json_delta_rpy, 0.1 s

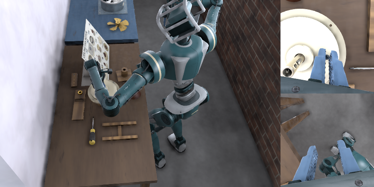R 427 -277 230, 1 1 -100, -66 -75 -1, 36. L 221 421 159, -21 -20 -96, -68 73 0, 8. Base. Camera -716 919 1371, 49 -41 -76, -62 -79 3

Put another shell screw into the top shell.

{"left": {"position": {"x": -5.7, "y": -6.8, "z": -1.0}, "rotation": {"roll": -0.2, "pitch": 0.4, "yaw": -4.4}, "grip": 0.00}}
